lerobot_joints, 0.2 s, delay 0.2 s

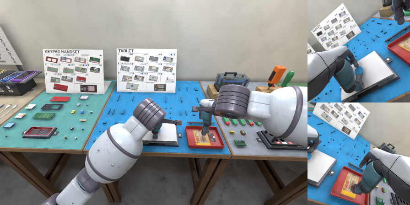R joints 111 58 -90 124 43 -75 77, 697 -204 94, 4 -1 -100, 100 -9 4, 49, tips 21 11 153, 22 105 154, 9 54 93. L joints 62 16 -38 116 7 -100 41, 703 10 35, 5 2 -100, -100 1 -5, 16, tips 24 -32 134, 26 -82 136, 9 -55 83. Torso joints 393. Base. Camera 237 3 556, 80 3 -60, 4 -100 0
{"right_j1.pos": 110.6, "right_j2.pos": 58.3, "right_j3.pos": -89.5, "right_j4.pos": 123.9, "right_j5.pos": 42.7, "right_j6.pos": -75.4, "right_j7.pos": 77.2, "right_grip.pos": 41, "right_thumb_x.pos": 21.5, "right_thumb_y.pos": 10.6, "right_thumb_z.pos": 153.2, "right_index_x.pos": 21.7, "right_index_y.pos": 105.1, "right_index_z.pos": 154.3, "right_middle_x.pos": 8.9, "right_middle_y.pos": 54.0, "right_middle_z.pos": 93.1, "left_j1.pos": 61.8, "left_j2.pos": 15.7, "left_j3.pos": -38.4, "left_j4.pos": 116.3, "left_j5.pos": 6.6, "left_j6.pos": -100.2, "left_j7.pos": 40.8, "left_grip.pos": 14, "left_thumb_x.pos": 24.2, "left_thumb_y.pos": -31.9, "left_thumb_z.pos": 133.6, "left_index_x.pos": 25.7, "left_index_y.pos": -82.5, "left_index_z.pos": 136.2, "left_middle_x.pos": 8.5, "left_middle_y.pos": -55.0, "left_middle_z.pos": 82.6, "t1.pos": 393.2, "forward.pos": 0.0, "left.pos": 0.0, "turn_left.pos": 0.0}

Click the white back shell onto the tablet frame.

{"right_j1.pos": 110.6, "right_j2.pos": 58.3, "right_j3.pos": -89.5, "right_j4.pos": 123.9, "right_j5.pos": 42.7, "right_j6.pos": -75.4, "right_j7.pos": 77.2, "right_grip.pos": 41, "right_thumb_x.pos": 21.7, "right_thumb_y.pos": 10.7, "right_thumb_z.pos": 153.3, "right_index_x.pos": 21.8, "right_index_y.pos": 105.0, "right_index_z.pos": 154.4, "right_middle_x.pos": 8.9, "right_middle_y.pos": 54.0, "right_middle_z.pos": 93.2, "left_j1.pos": 61.6, "left_j2.pos": 15.6, "left_j3.pos": -39.4, "left_j4.pos": 116.5, "left_j5.pos": 4.5, "left_j6.pos": -100.1, "left_j7.pos": 41.5, "left_grip.pos": 1, "left_thumb_x.pos": 23.7, "left_thumb_y.pos": -34.2, "left_thumb_z.pos": 132.0, "left_index_x.pos": 26.7, "left_index_y.pos": -76.4, "left_index_z.pos": 134.2, "left_middle_x.pos": 8.5, "left_middle_y.pos": -55.0, "left_middle_z.pos": 82.2, "t1.pos": 393.2, "forward.pos": 0.0, "left.pos": 0.0, "turn_left.pos": 0.0}
